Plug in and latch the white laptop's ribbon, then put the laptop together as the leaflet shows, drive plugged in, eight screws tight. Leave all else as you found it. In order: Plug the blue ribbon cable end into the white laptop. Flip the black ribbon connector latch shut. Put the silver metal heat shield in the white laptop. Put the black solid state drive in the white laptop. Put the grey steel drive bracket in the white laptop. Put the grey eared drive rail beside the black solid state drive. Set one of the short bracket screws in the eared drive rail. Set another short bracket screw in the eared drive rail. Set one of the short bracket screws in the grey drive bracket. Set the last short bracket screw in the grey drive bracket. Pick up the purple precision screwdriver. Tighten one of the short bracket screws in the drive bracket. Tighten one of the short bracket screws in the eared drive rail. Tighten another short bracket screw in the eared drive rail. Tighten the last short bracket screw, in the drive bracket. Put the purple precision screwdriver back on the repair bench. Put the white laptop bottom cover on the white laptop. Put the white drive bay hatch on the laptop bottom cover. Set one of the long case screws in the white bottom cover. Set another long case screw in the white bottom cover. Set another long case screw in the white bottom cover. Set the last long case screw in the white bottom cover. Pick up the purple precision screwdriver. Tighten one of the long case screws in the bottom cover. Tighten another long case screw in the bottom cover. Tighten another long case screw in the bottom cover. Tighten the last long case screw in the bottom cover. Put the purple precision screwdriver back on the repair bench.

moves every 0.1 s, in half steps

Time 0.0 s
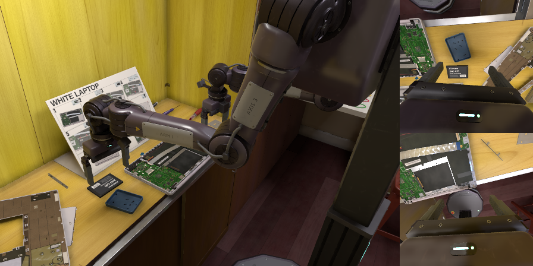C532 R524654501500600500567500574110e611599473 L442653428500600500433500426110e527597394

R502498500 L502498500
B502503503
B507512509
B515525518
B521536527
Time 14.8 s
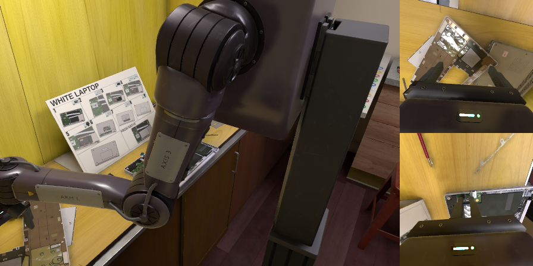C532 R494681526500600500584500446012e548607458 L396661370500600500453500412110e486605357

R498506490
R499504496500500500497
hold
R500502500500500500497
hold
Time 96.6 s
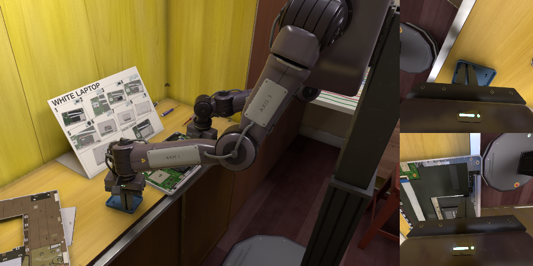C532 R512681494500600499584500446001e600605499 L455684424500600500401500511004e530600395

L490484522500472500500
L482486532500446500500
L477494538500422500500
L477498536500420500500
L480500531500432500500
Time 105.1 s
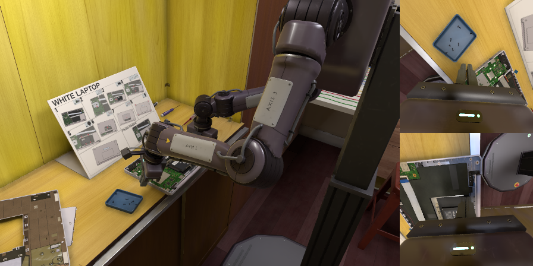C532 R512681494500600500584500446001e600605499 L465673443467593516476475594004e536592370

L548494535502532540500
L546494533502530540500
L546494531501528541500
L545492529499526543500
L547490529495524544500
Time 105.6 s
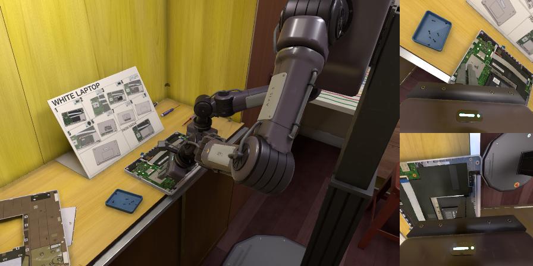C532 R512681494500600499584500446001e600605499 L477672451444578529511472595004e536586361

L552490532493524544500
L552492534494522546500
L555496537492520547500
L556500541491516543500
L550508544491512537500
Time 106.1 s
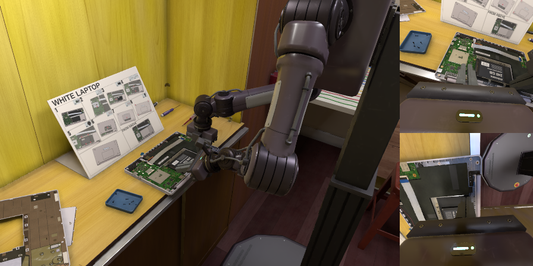C532 R512681494500600499584500446001e600605499 L493671461423550540541491591004e544596371

L540516543492508528500
L526518533495504515500
L513516522
L504508509
L503502503
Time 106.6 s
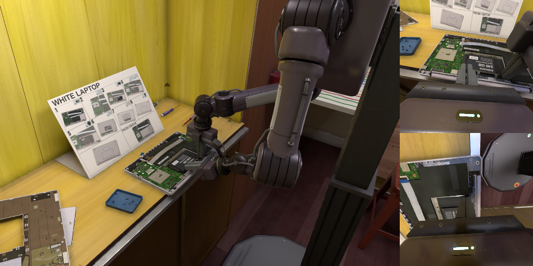C532 R512681494500600499584500446001e600605499 L499675469419541541545500589004e550602382

hold
R502500500
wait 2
L500500498
hold
L500500498
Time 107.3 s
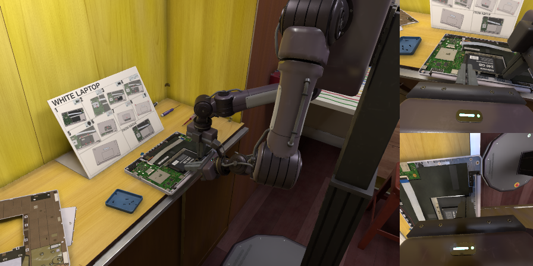C532 R512681494500600500584500446001e600605499 L499675469419541541545500589004e550602382

hold
hold
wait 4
L507500513
L510500527
L511500534
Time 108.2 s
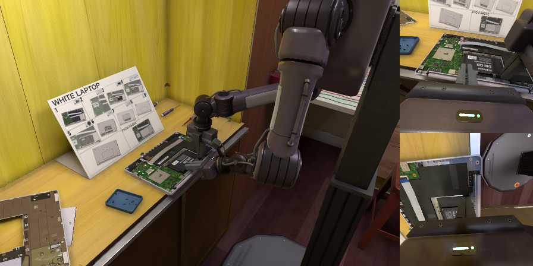C532 R512681494500600500584500446001e600605499 L500676471419541541545500589004e550603384

L514502536
L512504528
L508506517
L504504507
hold
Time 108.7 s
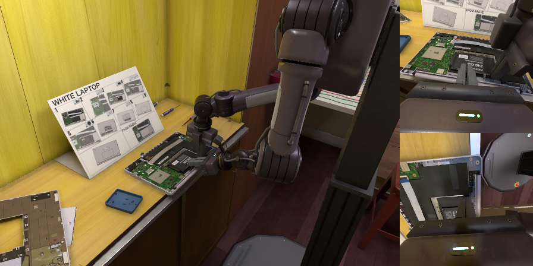C532 R512681494500600499584500446001e600605499 L502677478419541541545500589004e552605390

hold
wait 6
L502500502
L504504501
hold
L502502502
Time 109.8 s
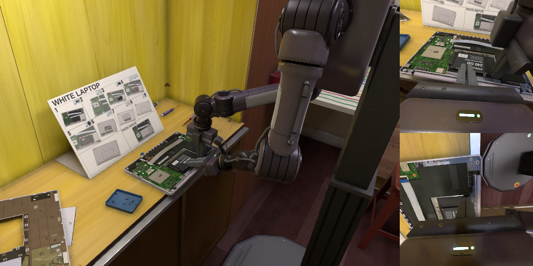C532 R512681494500600499584500446001e600605499 L502678478419541541545500589004e553605391

L500502500
hold
L500502500
hold
hold
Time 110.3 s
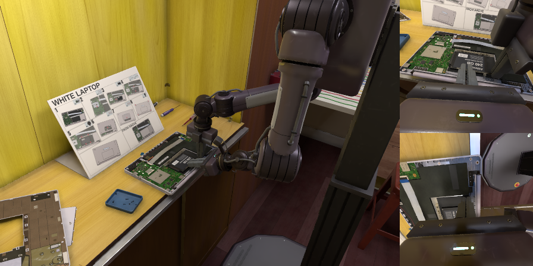C532 R512681494500600500584500446000e600605499 L502678478419541541545500589004e553605391

hold
hold
hold
hold
L502498500
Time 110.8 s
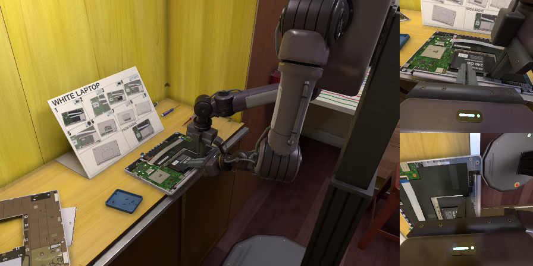C532 R512681494500600499584500446001e600605499 L502678478419541541545500589004e553605391

hold
L500498502
hold
L500500502
hold
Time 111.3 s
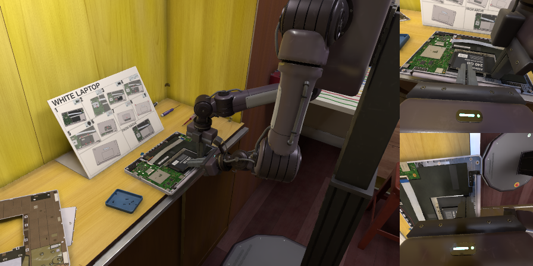C532 R512681494500600499584500446001e600605499 L502678478419541541545500589003e553605391

hold
hold
L502500500
hold
hold
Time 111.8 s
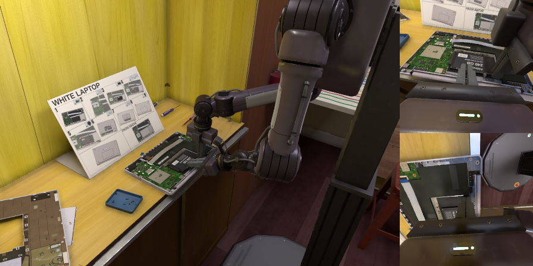C532 R512681494500600499584500446001e600605499 L502678478419541541545500589004e553605391

hold
hold
hold
hold
L504500499
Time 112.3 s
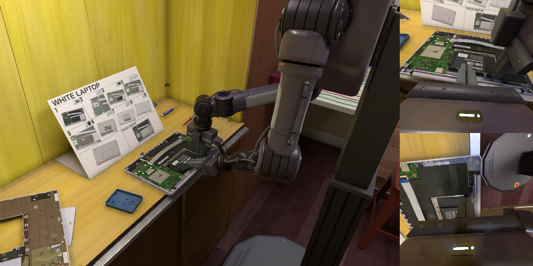C532 R512681494500600499584500446001e600605499 L502679478419541541545500589004e553605391

hold
hold
L502496502
L502494502
hold
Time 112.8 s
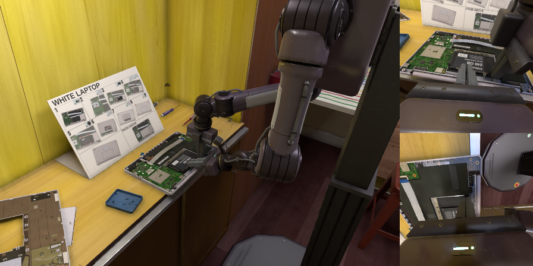C532 R512681494500600499584500446001e600605499 L502678478419541541545500589004e553605391

hold
hold
L500496498
L498494498
hold
hold
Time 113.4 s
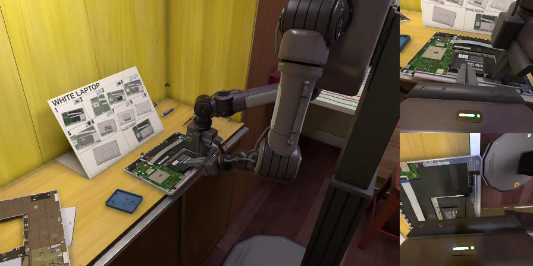C532 R512681494500600499584500446001e600605499 L501677478419541541545500589004e552605390

hold
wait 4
L502502500
L504504501
L504504501
L502502500
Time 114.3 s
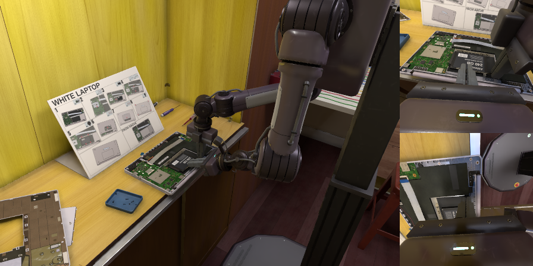C532 R512681494500600499584500446001e600605499 L502678478419541541545500589004e553605391

L500502500
hold
L500500502
hold
hold
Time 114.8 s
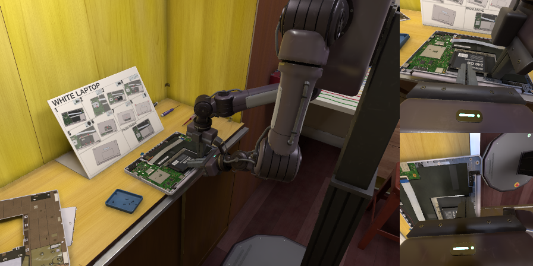C532 R512681494500600500584500446001e600605499 L501679478419541541545500589004e553605391

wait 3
L502500500
L504500499
hold
hold
L502498500
L502496500
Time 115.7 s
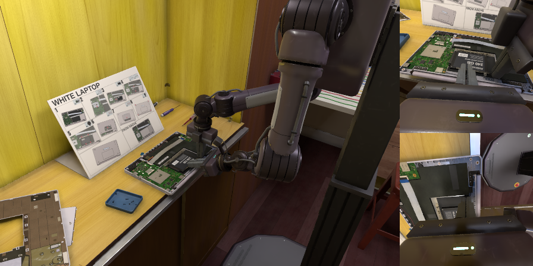C532 R512681494500600500584500446001e600605499 L502679478419541541545500589004e553605391

hold
L502496500
hold
hold
L500496500
